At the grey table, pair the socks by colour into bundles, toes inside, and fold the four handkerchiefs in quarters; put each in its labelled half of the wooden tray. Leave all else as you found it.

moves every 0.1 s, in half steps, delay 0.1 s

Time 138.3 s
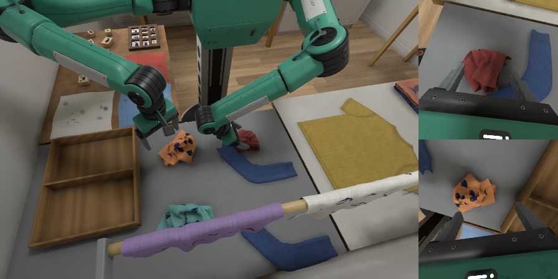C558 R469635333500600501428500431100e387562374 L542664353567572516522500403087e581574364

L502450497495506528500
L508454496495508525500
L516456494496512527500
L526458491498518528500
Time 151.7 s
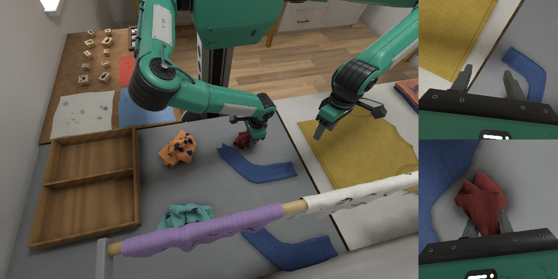C558 R551679360500600500476500597030e473579335 L604638341509599486417500444060e666556405

R499486502
R496472502
R496456502
R496444502
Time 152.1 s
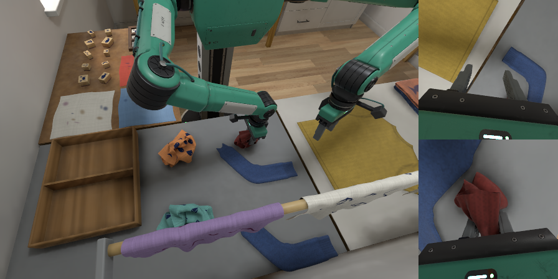C558 R551677360500600500476500597030e472577335 L604638341509599486417500444060e666556405

R497452501
R499476502
hold
hold
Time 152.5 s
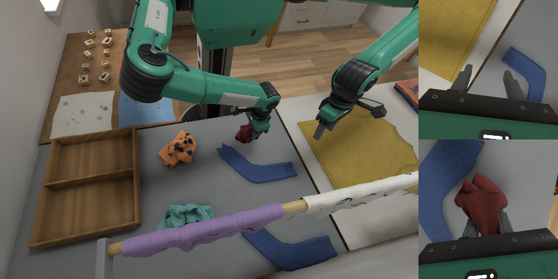C558 R550667360500600500476500597030e470571335 L604637341509599486417500444060e666556405

hold
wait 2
R481472496500500500497
R465444491500500500495
R457436488e449452504
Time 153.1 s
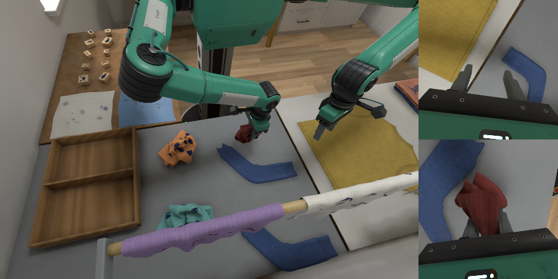C558 R549665359500600500476500597028e468570335 L604638341509599486417500444060e666556405

R453444487
R448456484
R448468481
R443478478
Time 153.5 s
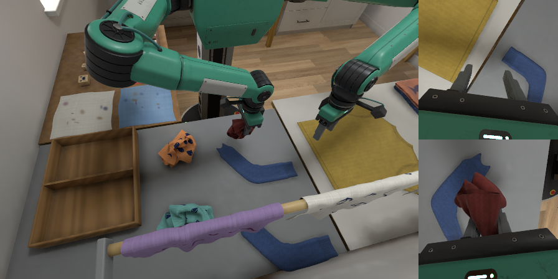C558 R539653355500600500476500597026e455560336 L604637341509599486417500444060e666555405

R437486476
R429490473
R424490470e423490524
R419490466e419490529
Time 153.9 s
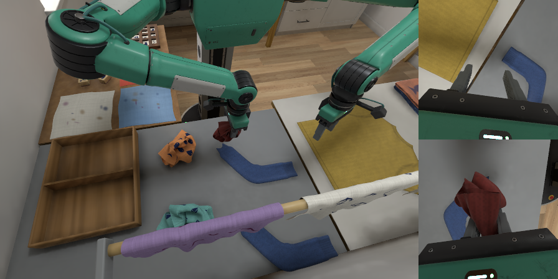C558 R525650349500600500476500597026e439558339 L604638341509599486417500444060e666555405

R416492464e419496534
R412492462e421500538
R409494459e420502542
R409492457e422504546
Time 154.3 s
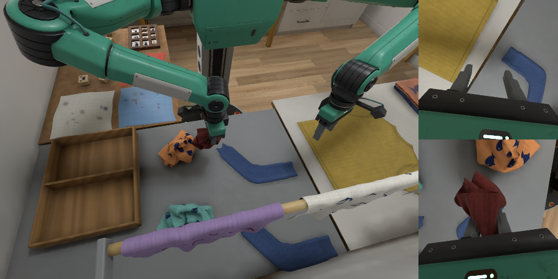C558 R507648340500600500476500597026e420557347 L604637341509599486417500444060e666555405

R407494455e428504548
R404494456e436506548
R404494456e440506549
R406496457
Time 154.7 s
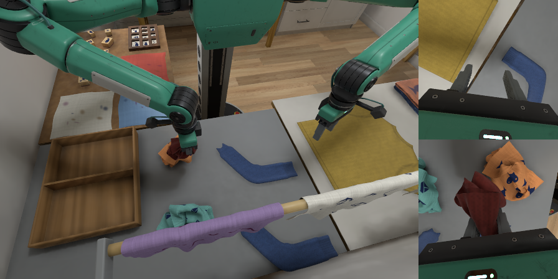C558 R489647331500600500476500597026e403558358 L603637341509599486417500444060e666556405

R406496457
R409496457
R412496459
R415496461e476506527
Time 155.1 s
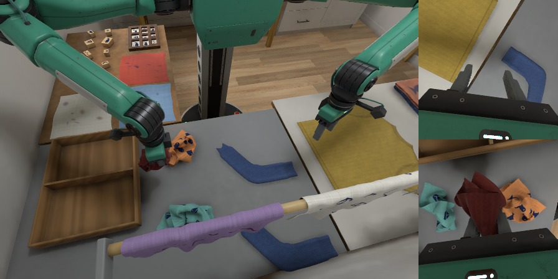C558 R465646319500600500476500597026e392561368 L603637341509599486417500444060e666556405

R417498462e482502522
R417500462
R414500463
R411502460502500501500
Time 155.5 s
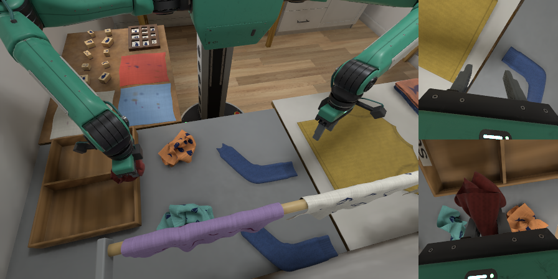C558 R446646309500600500476500597026e386562375 L603637341509599486417500444060e666556405

R409504459
R409506459e499502502
R409506459
R415506461
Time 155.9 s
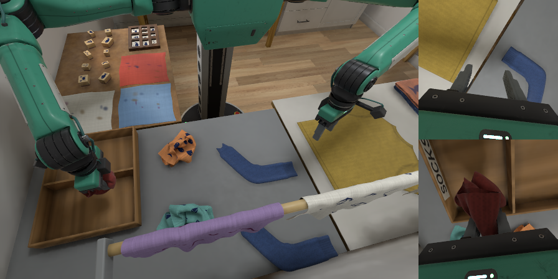C558 R426648299500600501476499597026e384564378 L603637341509599486417500444060e666556405

R419510466
R429512468
R440512474
R454512483
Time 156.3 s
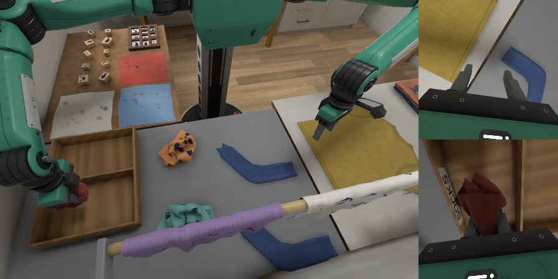C558 R408651290500600501476499597026e385566376 L603637341509599486417500444060e666556405

R466514489
R478520492
R485528497e514506480
R488538499
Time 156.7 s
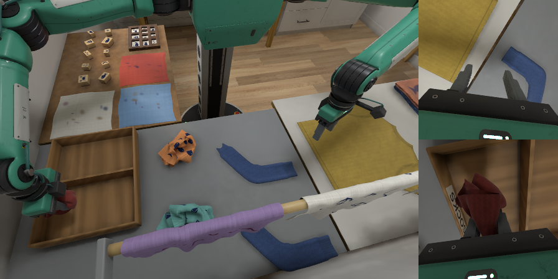C558 R400655286500600501476499597026e386568374 L603637341509599486417500444060e666556405

R491546499
R494552501
R497550501
R499530502
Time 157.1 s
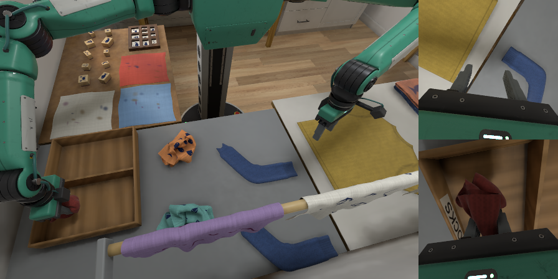C558 R397666285500600501476499597026e389571370 L603637341509599486417500444060e666556405

hold
hold
R502496504
hold
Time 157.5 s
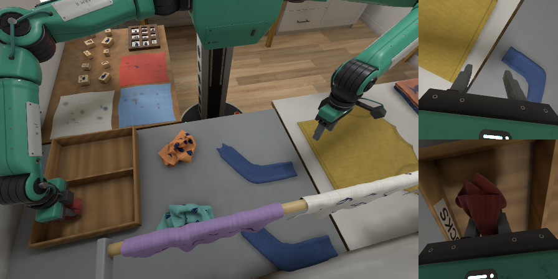C558 R397670285500600501476499597026e390573369 L603637341509599486417500444060e666555405

hold
R503496502
R505496503
hold
R502496504
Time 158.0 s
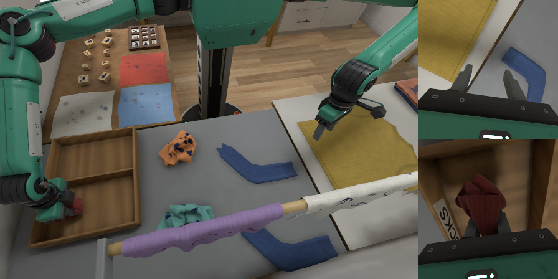C558 R398670285500600501476499597026e390573369 L603637341509599486417500444060e666555405

hold
hold
R501504503
R501514503
R502518501
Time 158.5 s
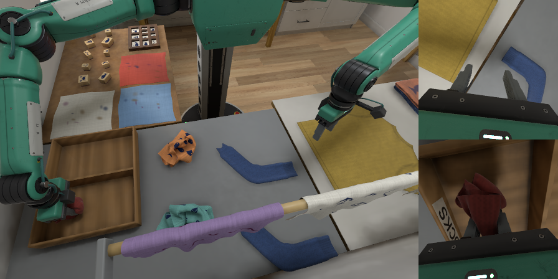C558 R398670286500600501476499597026e390573369 L603637341509599486417500444060e666555405

R502516501
R502516501
R501514503
R501506503499500502500
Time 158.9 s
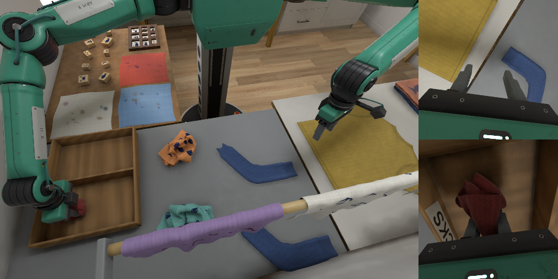C558 R398675286500600501476499597026e391576368 L603637341509599486417500444060e666555405

hold
R502498504
hold
hold
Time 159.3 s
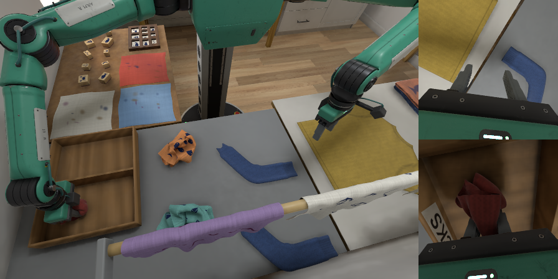C558 R398677286500600501476499597026e391576368 L603637341509599486417500444060e666555405

R501496503500500500512
hold
R502496501
hold
R502496501500500500514
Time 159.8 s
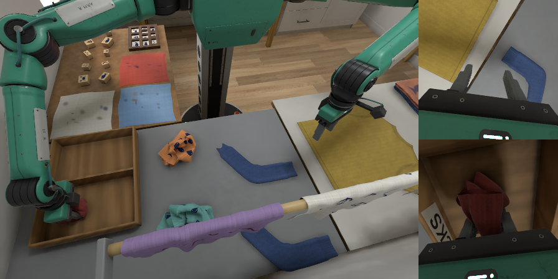C558 R398677286500600501476499597038e391576368 L603637341509599486417500444060e666555405

hold
R502496504500500500513
hold
R501496503500500500514
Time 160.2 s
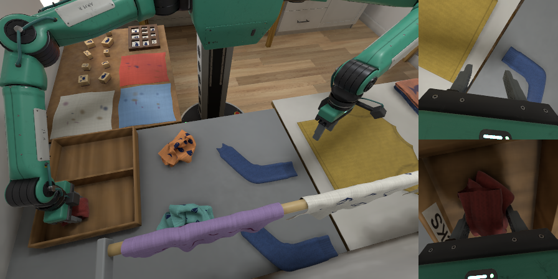C558 R398677286500600501476499597065e391576368 L603637341509599486417500444060e666555405

hold
hold
hold
R501496503500500500518
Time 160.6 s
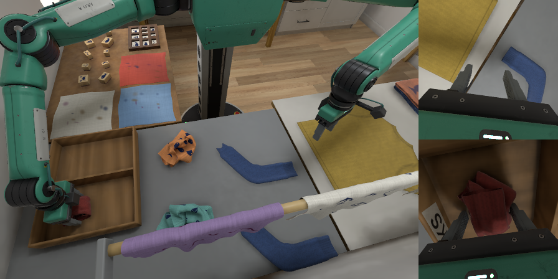C558 R398677286500600501476499597079e391576368 L603637341509599486417500444060e666555405

R501494503
R502492501499500502504
R503486502
R502476504
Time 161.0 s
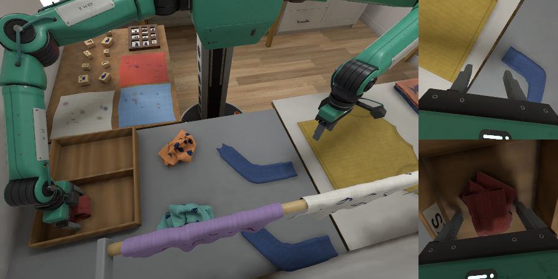C558 R398676286500600501476499597102e391576368 L603637341509599486417500444060e666555405

R501460503
R502446501
R503436502e494474508 Le498504496
R505432503501500498503e494474508
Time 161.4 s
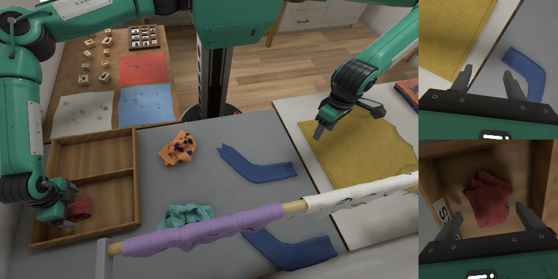C558 R398670286499600500476499597102e389573370 L603637341509599486417500444060e666555405

R511428505501496498500e492478512
R518424505500492500500e491480513
R524418507500490500500e493476510
R526424508500488500500e495476511
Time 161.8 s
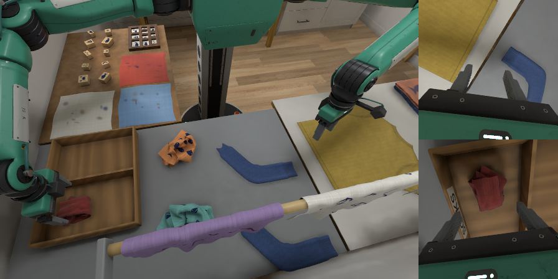C558 R400653286500600500473499596105e386567374 L603637341509599486417500444060e666556405

R518454505
R508484503
hold
hold
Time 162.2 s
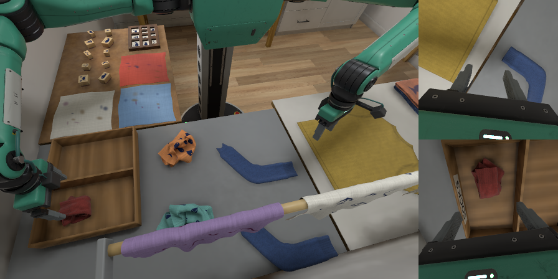C558 R403642287500600500468500595105e385564376 L603637341509599486417500444060e666556405

R529498508499484502494 L499504487495504497497
R558498511498468503488 L496512473490508493495
R569498509498464506500 L495516468487510494500
R570498507498466506495 L497516466487510494500
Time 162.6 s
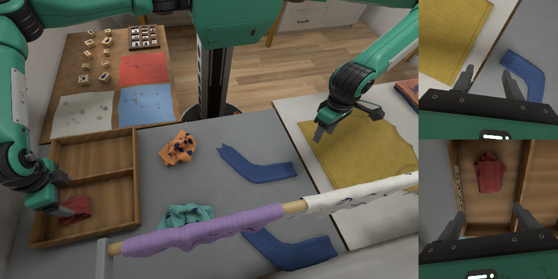C558 R407642288499600500460500592093e385564376 L603638338511598483416500446055e665556403

R571500505497466505500 L495514465487508494500
R571500505495464504495e518490478 L495514465487508494495
R573500504495466504500 L496514463487508494500
R575500503494466505495 L496516463489508495500
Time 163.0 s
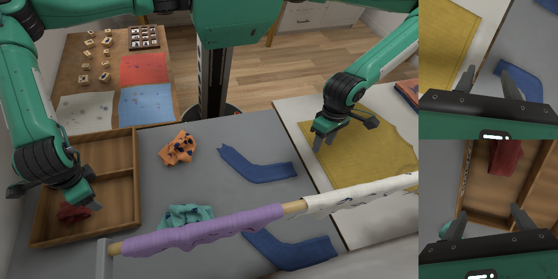C558 R425643289495600496434500575083e387562373 L602642329515595473412500453050e662558399

R577502502494466505500 L496516463489508495500
R575502501495468504495 L496516461488508496496e480508479
R577502502495468504500 L496516461488508496500
R578502500495468504495e533492467 L496516461489508498500
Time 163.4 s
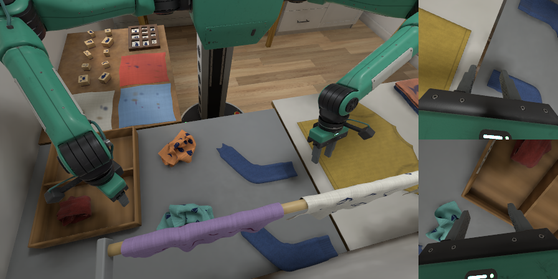C558 R441644289493599490417500556073e392561368 L601647320517592464409500458046e658560394

R580502499493468503500e537490464 L497518462491506496500
R583502499492468502495e539490464 L497516459491506496497
R585504496492468502500e543494462 L496516456489508498500
R589508494492468502495e548502458 L497518454489508498500
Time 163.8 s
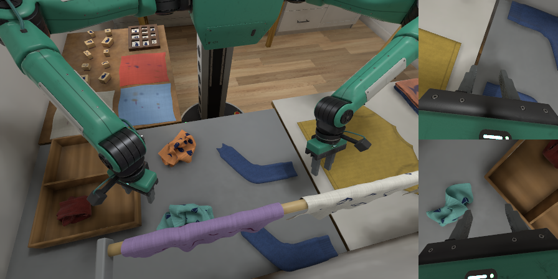C558 R459645289494598483406500533063e399559361 L600651310518588456407500463043e654563390

R596510491491468503500 L496520453489506498500
R600512489491468503495 L495520451488506496497
R602516485490468500500 L495520448488508496500
R601518484489468498495 L495520448489506498500
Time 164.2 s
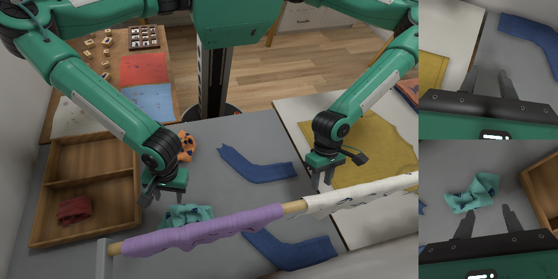C558 R477648288496597477401499512052e411559352 L599655301517585450405500468040e649568386

R601518484488468499500e572508459 L496520449491506499500
R599520483490470500496 L496520449491506499500
R596518481489470498500 L498520450491506499500
R591520480491472496497 L497518452492504497497
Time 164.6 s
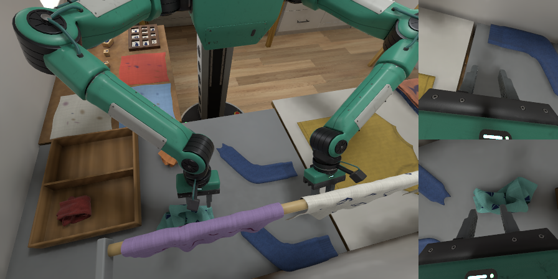C558 R503653284504595468401499485044e426561344 L599661287516580442404500473040e643574381

R581522481492474497500 L497518454494504498500
R576522482491476499500 L498516457
R565522484492478497500 L502516462497500501500
R557522484492478497497 L501514464
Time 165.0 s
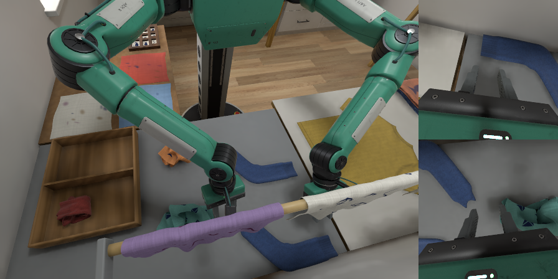C558 R519658280512593465406500467041e439567339 L598665277515578439403500476037e637579377

R550522484492480497500 L500516468
R546524486493484495500 L502514470498500499497
R542526485495484497500 L500514471
R537528484495484497500 L501512474
